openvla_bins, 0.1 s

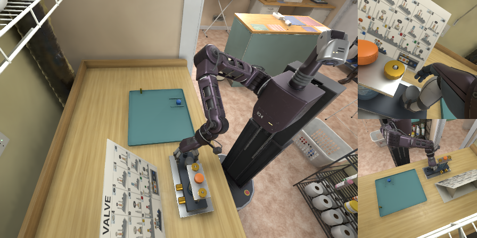R 31 167 681, -4 79 61, -100 -2 -4, 53, tips 13 5 105, 20 71 105, 5 71 105, -8 34 56, -18 33 50. Base. Camera 723, 9 -65 -76

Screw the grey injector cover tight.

127 131 125 128 128 128 133 128 129 128 128 128 128 128 128 128 128 128 128 128 128 128 128 128 128
